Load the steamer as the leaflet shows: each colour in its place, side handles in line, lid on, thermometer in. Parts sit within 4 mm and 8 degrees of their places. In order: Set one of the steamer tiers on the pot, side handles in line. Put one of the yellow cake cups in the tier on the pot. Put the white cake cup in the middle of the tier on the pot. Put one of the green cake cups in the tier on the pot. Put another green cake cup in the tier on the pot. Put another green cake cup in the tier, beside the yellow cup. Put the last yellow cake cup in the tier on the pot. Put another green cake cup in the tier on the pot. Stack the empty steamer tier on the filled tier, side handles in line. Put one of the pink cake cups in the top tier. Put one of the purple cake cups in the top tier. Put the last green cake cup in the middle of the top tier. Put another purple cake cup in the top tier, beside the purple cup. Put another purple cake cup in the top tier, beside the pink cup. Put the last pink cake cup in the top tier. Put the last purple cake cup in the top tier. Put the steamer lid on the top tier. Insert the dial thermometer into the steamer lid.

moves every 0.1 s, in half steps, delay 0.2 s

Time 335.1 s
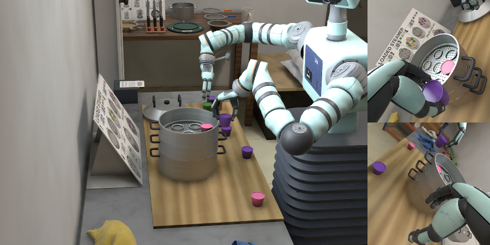C526 R529700722500600500483499401057t513504605i518574605m504573605e579660800 L537687645501600500596500471035t513485604i517437605m503438605e581666570

R506534596503504500500 L444514505500462503500
R508536594503504500500 L451526503500464503500
R506538593500506500500 L462538502499464502500
R505540592500506500500 L472544503499464502500
R505542592502504501500 L486546501502472501500
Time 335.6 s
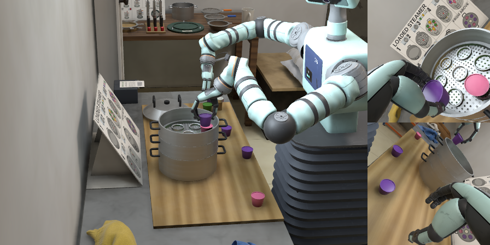C526 R531711749500600500478500402057t513504605i518574605m504573605e595657809 L522692647500600500600500506035t513485604i517437605m503438605e572665580

R506544590503504500500 L496542499502482501500
R507546586503506500500 L501524498
R506548580502508501500
R506544562502508501500 L504500498500498500500
R504536539503508500500
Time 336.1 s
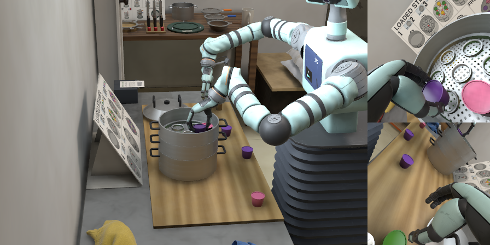C526 R532724774499600500473499404057t513504605i518574605m504573605e604659812 L519700647500600500598500521035t513485604i517437605m503438605e572669583

R502520517
hold
R503496497500500500500
hold
hold
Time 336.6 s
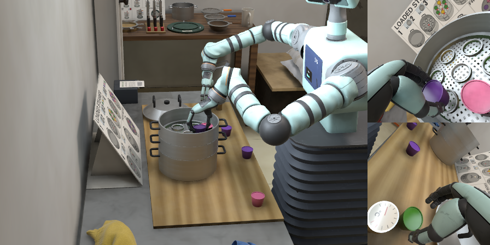C526 R532730779500600500470500405057t513504605i518574605m504573605e605662812 L519700647500600500598500522035t513485604i517437605m503438605e571669584

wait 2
R503496497 L503498497
R501494496
hold
R503496497 L503496497
hold
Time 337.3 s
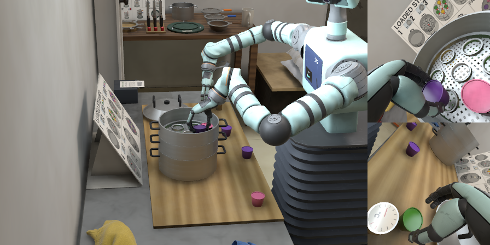C526 R532730779500600500470500405057t513504605i518574605m504573605e605662812 L519700647500600500598500522035t513485604i517437605m503438605e572669583

hold
R506518499 L504496498505502504500
R508538499 L505496497509502508500
R507536498 L505498497512500507500
R504526498 L504498498512500507500
R504514498 L504506498509500505500
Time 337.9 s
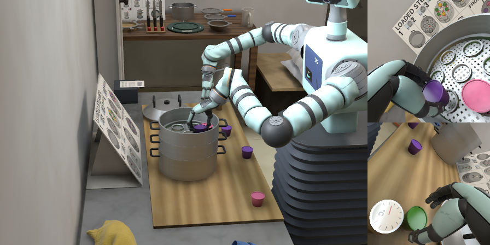C526 R533735779500600500470500405057t513504605i518574605m504573605e605666811 L519700647497600505598502521035t513485604i517437605m503438605e574671581

L504516498
R501496498 L503522497
L501520498
L503512500
hold
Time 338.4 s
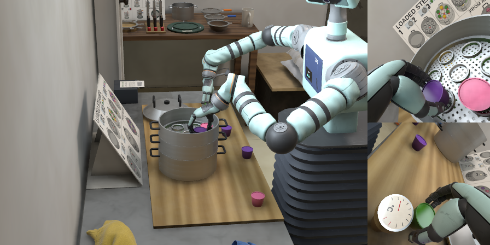C526 R533738779500600500470500405057t513504605i518574605m504573605e605668811 L520704647494599510598503521035t513485604i517437605m503438605e576675580

hold
hold
R503498497t500504500i500495500m500495500 Lt500492499i500505499m500502499
R503500497500502500500 L503496497500498500500t500499500i500501500m500501500
Rt500504500m500495500 Lt500501500i500499500m500499500
Rt500504500i500495500m500495500 Lt500501500i500498500m500498500
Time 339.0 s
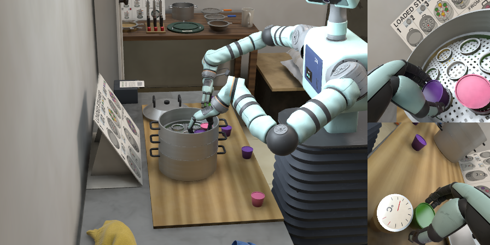C526 R533739779500600500469500405051t513507605i518570605m504570605e605668811 L520706647494599510598503522036t513486605i518437605m503438605e576675580

Ri500495500m500495500 Lt500502500i500498500m500497500
Rt500504500i500495500m500495500 Lt500502500i500497500m500497500
Rt500504500i500495500m500495500 Lt500508500i500492500m500491500
Rt500504500i500495500m500495500 L501494498i500492500m500491500
Rt500504500i500495500m500495500 L501478498499502502500
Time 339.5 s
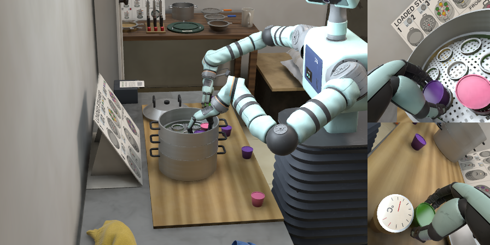C526 R533739779500600500469500405039t513512605i518564605m504563605e605668811 L520706647494599510598503522044t512489605i518432605m503433605e576675580

Rt500503500i499498500m500499500 L504460501499508502500i500498500
Rt500510499i499495499m500498499 L512452505499520502500
R501494498t501516497i499492498m500496498 L519452508497530500500
R501476496t501518496i500490497m500495498 L529456516497536500500
R500454487t501518496i500488497m500493498 L538464523497538500500
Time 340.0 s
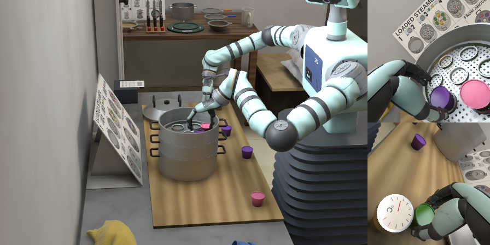C526 R533739779500600500469500405036t513513605i518561605m503561605e605668811 L522696648495599509600505508056t512495605i518426605m503426605e576670578

R496438463 L548472529497538500500
R492430437 L557480534496538499500e499500502
R488432423 L562488538497536497500
R486436416 L565496541498536499500
R486438413 L565506543497538500500
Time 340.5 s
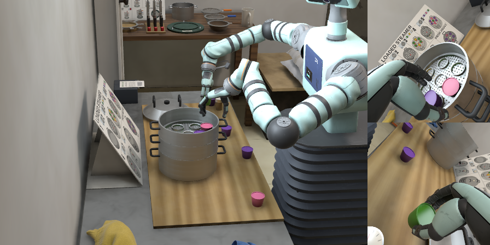C526 R531723767500600501469501405034t513514604i518561605m503561605e602660811 L535690657497600507596504472056t512495605i518426605m503426605e575668577

R486440410 L567516545497538500500
R487444409 L568526543498538499500
R487446409 L567534542497538497500
R485448408 L562546538496536499500e508550522
R485450408 L556556536497536500500
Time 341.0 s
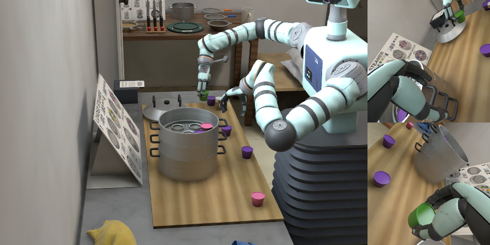C526 R527710745500600501469501405034t513514604i518561605m503561605e593659808 L551695668499600504582503443056t512495605i518426605m503426605e575672580

R487450406 L548566529498538499500
R485452405 L541576523497538500500
R485454405 L530588517497536500500
R486456403 L520592511497534500500
R486460403 L510578503500522500500
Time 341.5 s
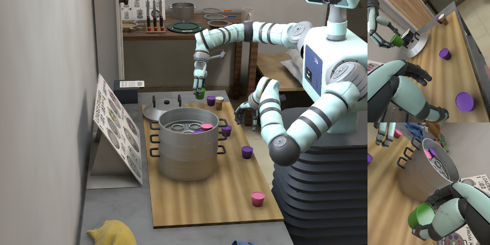C526 R521696717500600501469501405034t513514604i518561605m503561605e573659795 L565716677500600500554500416056t512495605i518426605m503426605e582690585

R485462402 L506556499
R485464402 L504530498500502500500
R486470400 L501508498
R485476399
R485482399
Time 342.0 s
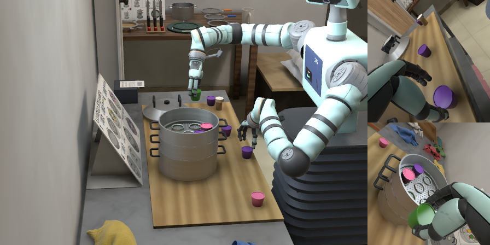C526 R516687690501600501469501405034t513514604i518561605m503561605e557656774 L566730677500600500545500411056t512495605i518426605m503426605e588696584

R485496399
R485512402
R486538419
R490562440
R495562468
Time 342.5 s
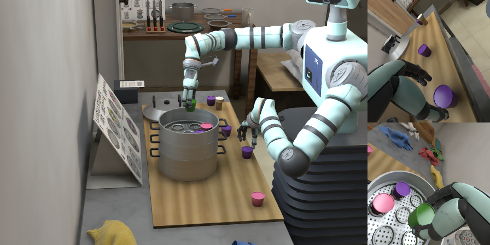C526 R511689664501600501469501405034t513514604i518561605m503561605e549656750 L566730677500600500545500411056t512495605i518426605m503426605e588696584

R499552492
R502530501
hold
hold
hold
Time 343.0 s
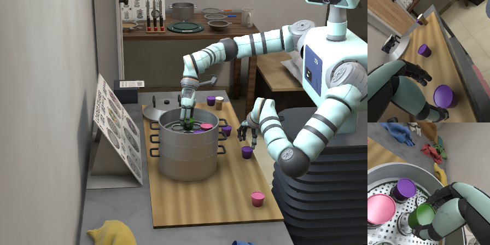C526 R510701659500600500469500405034t513514604i518561605m503561605e549663746 L566730677500600500545500411056t512495605i518426605m503426605e588696584

hold
hold
R502498504 L500498503
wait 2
L503496503
hold
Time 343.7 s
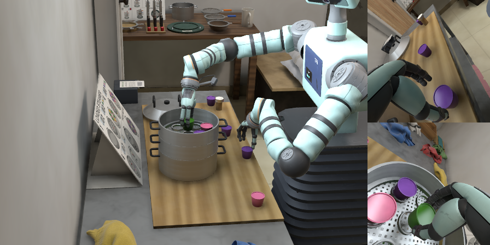C526 R510701659500600500469500405034t513514604i518561605m503561605e549663746 L566730677500600500545500411056t512495605i518426605m503426605e588696584

R502498501 L502500501
R504508501 L503518503
R506518499500498500500 L505536504
R506522499 L503536503
R503520500 L503526500
R502510501 L503512500
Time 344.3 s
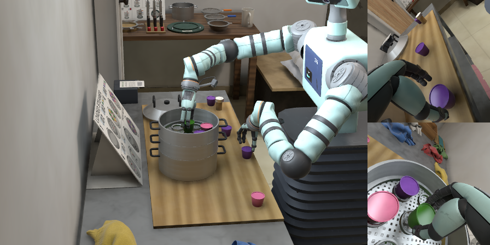C526 R510704659500600500470500405034t513514604i518561605m503561605e550665746 L566735678500600500545500411056t512495605i518426605m503426605e591699585

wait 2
L502498501
Rt501513498i499491498m500495499 Lt500497500i500503500m500503500
Rt500504500i500497500m500498500 L500500500500498500500t500495500i500505500m500505500
R502498501500498500500t500499500i500501500m500501500 L500502500i500505500
Rt500499500i500501500m500501500 Lt500496500i500505500m500505500
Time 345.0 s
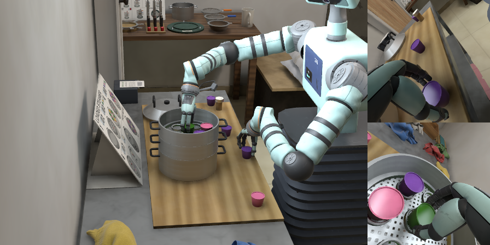C526 R510706659500600500470500405035t513514604i518561605m503561605e550666746 L566738678500600500546500411054t512494605i518428605m503427605e592700585

Rt500499500i500502500m500502500 Lt500496500i500505500m500505500
Rt500498500i500502500m500503500 Lt500496500i500505500m500505500
Rt500495500i500507500m500507500 Lt500496500i500505500m500505500
Rt500492500i500510500m500510500 Lt500496500i500505500m500505500
R503492500t500494500i500509500 Lt500496500i500502500m500505500
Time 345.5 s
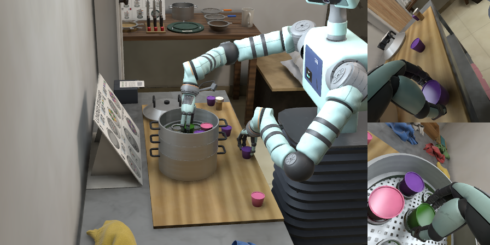C526 R510706659500600500471500404041t512511605i518564605m503564605e550666746 L566739678500600500546500411040t513488605i518436605m503435605e592700585

R504474501t500497500 Lt500500499m500501500
R506454508500502500500 L503494500t500494499i500504499m500501499
R520440529500506500500 L503474500t501487498i500508499m501503499
R535438555500510500500 L502448501t501482497i500510498m501505498
R547452575500512500500 L502422501
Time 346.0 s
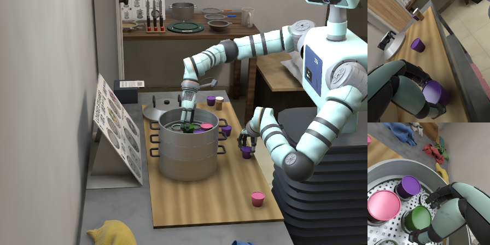C526 R511700660500600500469500405056t512505605i518573605m503573605e549662750 L566738677500600500546500411036t513487604i518438605m503438605e591699585

R555470587500510500500 L499402502500498500500t501483497i499512498m500507499e457458501
R557486591501508498500 L493394499500496500500
R557498591500508497500 L488394493500496500500
R558508590500508497500 L476396485500494500500
R558516590503508497500 L465400479498494499500
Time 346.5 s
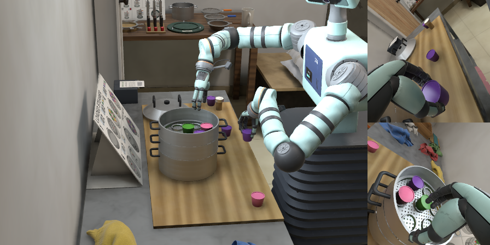C526 R524691682499600500460499408057t512505605i518573605m503573605e557657775 L565714677500600500548501412034t512485604i518439606m503438606e580686585

R557526585503506497500 L452410473498494499500
R554534583501506498500 L441420467500494500500e487440481
R553544580501508498500 L429434460500492500500e497458479
R550554575501508498500 L420450455500492500500
R543568567501508498500 L416466451500492500500
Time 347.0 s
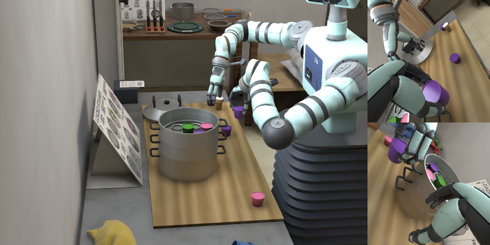C526 R539698705499600500454499411057t512505605i518573605m503573605e576657798 L552690670500600500553500415034t512485604i518439606m503439606e573668580

R537576556501508498500 L413478449500492500500
R528586541501506498500 L410492449500492503500
R521590528500506500500 L410504449500492503500
R511576515500506500500 L410518449499492502500e498518512
R506554505 L414528450499490502500e496526517
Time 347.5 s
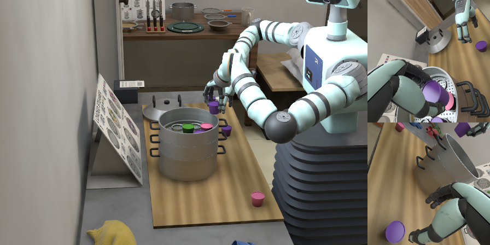C526 R549720721500600500448500415057t512505605i518573605m503573605e591663807 L527685657501600501559500419034t512485604i518439606m503439606e574664577

R504526501 L422542454499490502500e495526519
R503506500 L429552460499490502500
L456552474500490503500
L483546489499492504500
L498526496497496503500
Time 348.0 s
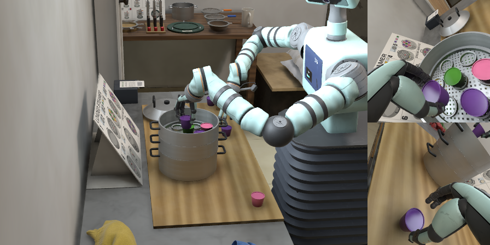C526 R550730722500600500446500416057t512505605i518573605m503573605e593668806 L505695646501600501565500424034t512485604i518439606m503439606e573671582

L503508500
hold
R501498498
R501502498
R501518498 L503496503
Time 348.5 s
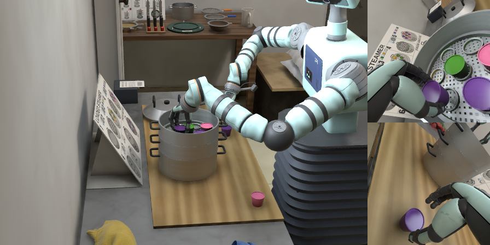C526 R550730722500600500446500416057t512505605i518573605m503573605e593668806 L503700645500600500568500426034t512485604i518439606m503439606e574673582

R500534497 L503498505
R500536497 L502510504
R503526500 L502522501
R503512500 L503524500t503483497i500511497m500506498
L503522500
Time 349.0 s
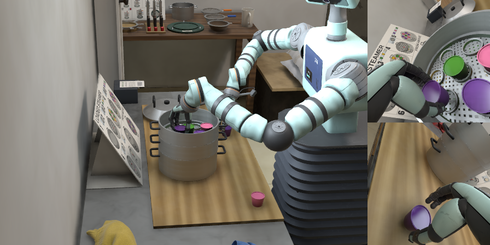C526 R550737722500600500446500416057t512505605i518573605m503573605e594673805 L503702646500600500567500426034t512485604i518439606m503439606e574675583

L501512498
hold
L503498500
hold
Lt500483497
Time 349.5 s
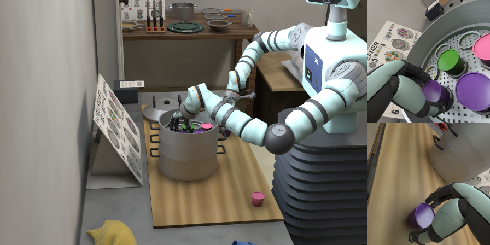C526 R550738722500600500446500416057t512505605i518573605m503573605e594674804 L503707646500600500568500426034t514486605i518439605m503439605e575676583

hold
R501498498
hold
R501496498
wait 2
R501498498
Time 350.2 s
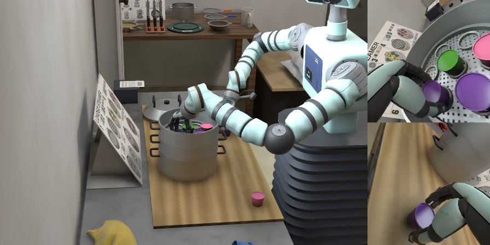C526 R550738722500600500446500416057t512505605i518573605m503573605e594674804 L503707646500600500568500426034t513486605i518439605m503439605e575676583

Rt500504500i500495500m500495500 Lt500491499i500505499m500503499
R503500500 Lt501500500i500501500m500501500
Rt500504500m500495500 L503496500500498500500t500501500i500499500m500499500
Rt500504500i500495500m500495500 Lt500501500i500498500m500498500
Rt500504500i500495500m500495500 L501498498t500501500i500498500m500497500
Rt500504500i500495500m500495500 Lt500502500i500497500m500497500
Rt500504500i500495500m500494500 Lt500508500i500491500m500491500
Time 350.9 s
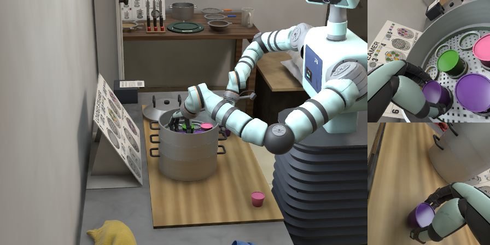C526 R550739722500600500446500416044t512510605i518566605m503566605e594674804 L503707646500600500568500427039t513488605i518437605m503437605e575676583

Rt500504500i500495500m500495500 Li500490500m500490500
Rt500501500i500494500m500494500 L503484500t499505500
Rt500504499i499498499m500499499 L504464498
R503486500t501511499i499495499m501498499 L512442492500504500500
R503464500t501519497i499492498m501497498 L529424480500508500500
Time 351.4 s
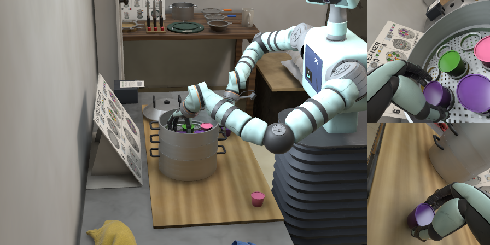C526 R550739722500600500446500416037t512511605i518561606m503560606e594674804 L503703646500600500568500427056t513495605i518427605m503427605e574675583

R499440494502508501500i500491498m500495498 L551430467500510500500
R493420484503524500500t501518496i500488497m500493498 L572456450501510498500
R486410470501532498500 L584482439501510498500
R477408458500534500500 L586504436501510498500
R468412451499532502500i499489498 L586520439500508497500
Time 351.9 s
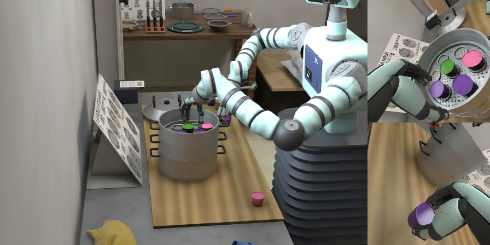C526 R548722719500600501434501425034t512514604i518561605m503561605e589669804 L518690635499600500562501421056t513495605i518426605m503426605e583668569

R462418445500530500500 L584530442500508497500e584512448
R460422441500528500500 L583538444500508497500e589514454
R460424436500528500500 L580544444500508497500
R459430433500528500500 L579548445501508498500
R456434430500530503500 L579552448501506498500
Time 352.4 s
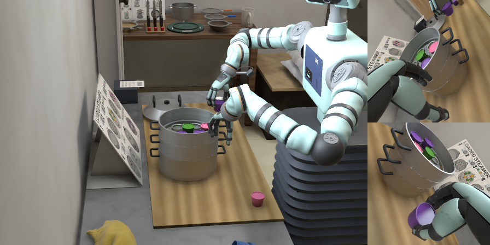C526 R537700703501600500415501447034t512514604i518561605m503561605e569665789 L540699619499600500556500417057t513495605i518426605m503426605e607670554

R453442428500532503500 L575556450498506499500
R450452425499534502500 L571562452498508499500
R452470429499534502500 L567568457498508499500e579516498
R455490435499536502500 L560574461498508499500e571526504
R464516447499536502500 L547572471498508499500
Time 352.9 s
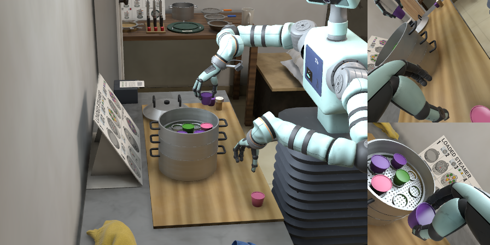C526 R524687685500600501404501472034t512514604i518561605m503561605e554656768 L557714606500600501551501414057t513495605i518426605m503426605e628670549

R474544463499536502500 L528560484498508499500
R482558480499530502500 L514538496498506499500
R492558494499518502500 L506516499
R499542502499510502500
L503496503500500500500
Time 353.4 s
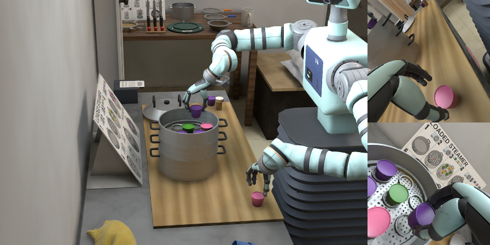C526 R516698673500600501400500503034t512514604i518561605m503561605e548657747 L566730600500600500545500411057t513495605i518426605m503426605e640677550

hold
R503498503
hold
L500496503
hold
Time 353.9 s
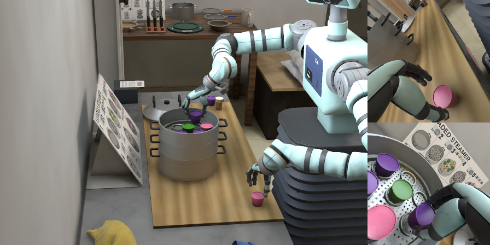C526 R516701673500600500400500505034t512514604i518561605m503561605e548659747 L566730600500600500545500411057t513495605i518426605m503426605e641677550

R501498506
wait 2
R503496503
hold
R503498503 L502500501
R502508504 L502518504
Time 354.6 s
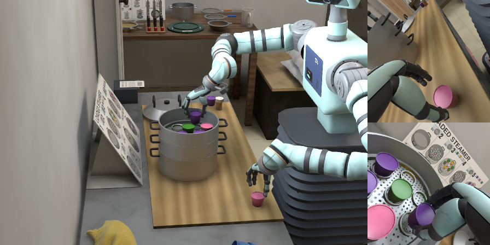C526 R516701674500600500400500505034t512514604i518561605m503561605e549659747 L566730600500600500545500411057t513495605i518426605m503426605e640677550

R502516504 L502534507499498502500
R503520503 L502534504
R503520503 L503526503
R502512501 L503512503
hold
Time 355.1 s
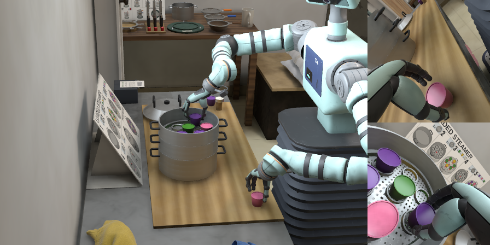C526 R516705674500600500400500505034t512514604i518561605m503561605e549662748 L566737601500600500546500411057t513495605i518426605m503426605e641682553

hold
R503496503
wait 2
R503496503500498500500t501509499i500494499m500497499 L500498500t500496500i500505500m500505500
Rt500499500i500499500m500499500 L500500500501502498500
R502498501500498500500i500501500m500501500 Lt500496500i500505500m500505500
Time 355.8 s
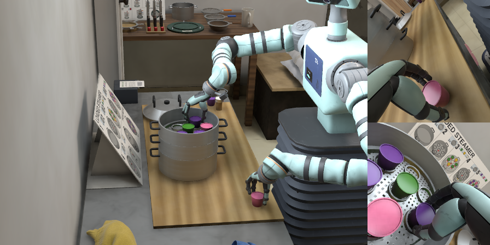C526 R516706674500600500400500504035t512514604i518561605m503561605e549662748 L566738601500600500546500411055t513495605i518427605m503427605e641682553

R500498503t500499500i500502500m500502500 L500498503500500500500t500496500i500505500m500505500
Rt500499500i500503500m500503500 Li500505500m500505500
Rt500498500i500503500m500503500 L503496503t500496500i500505500m500505500
Rt500493500i500509500m500509500 Lt500496500i500505500m500505500
R502492501t500493500i500509500m500510500 Lt500496500i500505500m500505500
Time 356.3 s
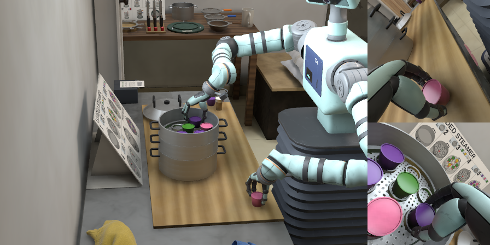C526 R516706674500600501400500504040t512512604i518564606m503564605e549662748 L566739601500600500545500411042t513490605i518435605m503435605e641683553

R502476501 Lt500496500i500505500m500505500
R503456505500498500500 L502494501t500501500i499500500m500506500
R504442517500486500500 L502474501t500496499i499503499m500501499
R507438532500474500500 L500450503500502500500t501489498i499506498m501502498
R512454561500470500500 L496422507500506500500t501483497i500509498m501503498e484462484
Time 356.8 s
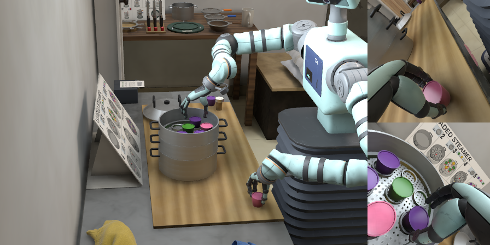C526 R516698675500600501400500499057t512505604i518573606m503574605e549658750 L566737601500600500545500411037t513489605i518438605m503441606e641681552

R516476588500468500500 L490402512500508500500t500487498i500507499m500503499
R517494599500470500500 L479398519500510500500t500487498i500508499m500504499
R517506602500474500500 L470402527500510500500t501485498i499510498m500505499
R517514602500478497500 L459406534500510500500t501484497i499511498
R518518601500480497500 L450414539500512500500
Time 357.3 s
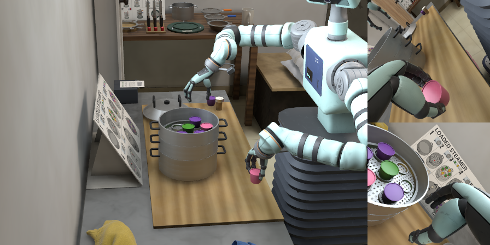C526 R520693697499600500404499471057t512504604i518573606m503574605e558657777 L561712605500600500538500408034t512486604i518439605m503440605e632668548

R517522599501480498500 L442424545500512500500
R517524599501482498500 L436434553502512501500
R517526599500482500500 L430444557502512501500
R518528598500482500500 L426452561502510501500
R518530598500484500500 L422462563502510501500
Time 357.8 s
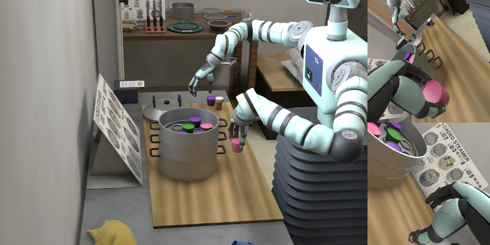C526 R525699724500600500411500454057t512504604i518573606m503574605e580656801 L544693617501600500528500404034t513486604i517439605m503440605e606664553

R518530598500484500500 L419470563500512503500
R518532595501482498500 L419478563500512503500
R517532592501482498500 L418486565500510503500e411504580
R517532592500482500500 L418494565500510503500
R516534594500482500500 L418502565500512503500
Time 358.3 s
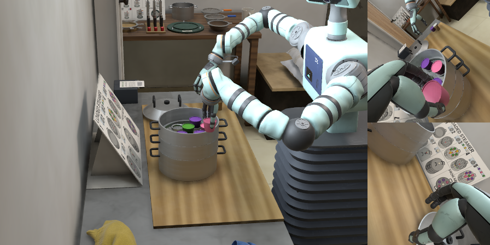C526 R529708748500600501419500441057t512504604i518573606m503574605e598647811 L524687634501600500518500402034t513486604i517439605m503440605e584664567

R516534594500482500500 L418510565500512503500
R517536592500480500500 L419518563500514503500
R519536591500478500500 L423530559500516503500
R517536589500476500500 L432544551500516503500
R517538586502472501500 L461550532500514503500
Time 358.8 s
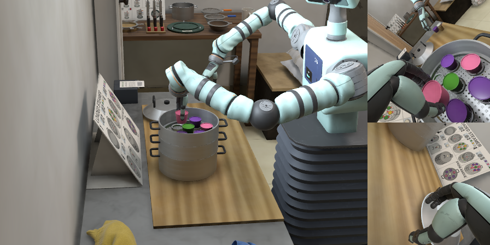C526 R534719776500600500432500427057t512504604i518573606m503574605e610640814 L500691653502600500503500400034t513486604i517439605m503440605e562661600

R518538582503470500500 L484548513500510503500
R516530562503468500500 L498530499
R511520540500470500500
R506510518500480500500 L504500495500500503500
hold
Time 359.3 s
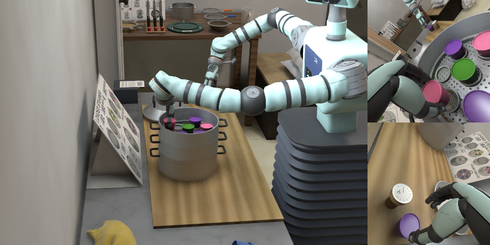C526 R538729796500600499454499411057t512504604i518573606m503574605e610651814 L494700658501600500495500400034t513486604i517439605m503440605e559660614

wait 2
L504496498
hold
R503494497
R502494494 L507496495
hold
